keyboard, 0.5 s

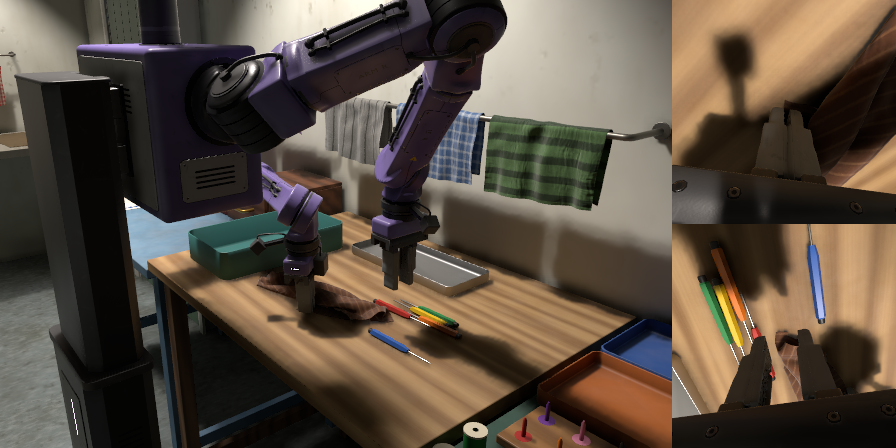R 110 433 970, 0 100 0, -79 0 -61, 27. L -64 523 1051, 3 99 10, 26 -11 96, 4. Base. Camera 536, 0 32 95, 100 1 0

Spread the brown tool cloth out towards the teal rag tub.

L> w3 x3
